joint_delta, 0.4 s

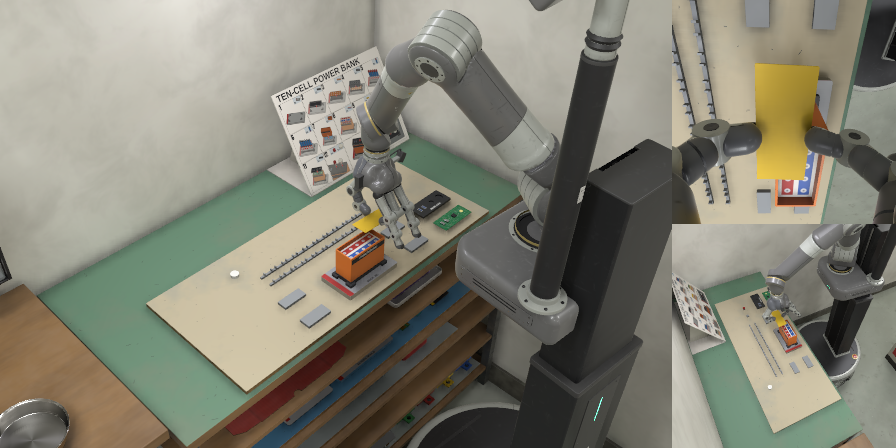R joints -59 35 -51 127 33 48 138, 456 114 133, -3 2 -100, -100 -9 3, 33, tips 0 -30 158, 30 107 170, 0 27 160, -30 108 169. Torso joints 860. Base. Camera -597 1073 1278, 61 -48 -63, -63 -78 0

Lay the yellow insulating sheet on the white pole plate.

R422494493501490514567486t500502499i500500500m500498499r500500500 B500500500
